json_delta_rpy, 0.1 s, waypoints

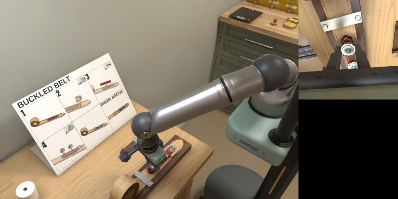R 225 548 61, -3 -16 -99, 99 -16 0, 29. Camera -111 954 818, 50 -57 -66, -75 -66 0

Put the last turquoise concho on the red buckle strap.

{"arm": {"position": {"x": -0.1, "y": 0.1, "z": -0.9}, "rotation": {"roll": -0.1, "pitch": -0.2, "yaw": 0.4}, "grip": 0.35}}
